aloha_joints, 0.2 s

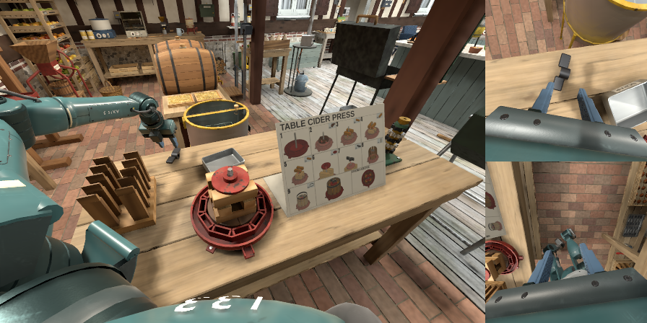R joints 134 63 -95 123 -53 108 -88, 297 -249 369, -1 -1 -100, -46 -89 1, 52. L joints 102 75 -119 74 -91 55 -152, 502 589 104, 32 15 -93, 44 -90 1, 46. Torso joints 394. Base. Head 29 40. Camera 104 41 531, 67 37 -64, 48 -88 0
[1.777, 1.307, -2.081, 1.289, -1.587, 0.953, -2.662, 0.42, 2.340, 1.104, -1.654, 2.152, -0.929, 1.883, -1.528, 0.47, 0.394, 0.000, 0.000, 0.000, 0.498, 0.701]

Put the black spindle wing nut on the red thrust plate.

[1.679, 1.284, -2.079, 1.191, -1.488, 0.874, -2.804, 0.42, 2.341, 1.105, -1.654, 2.153, -0.930, 1.883, -1.529, 0.47, 0.394, 0.000, 0.000, 0.000, 0.498, 0.701]
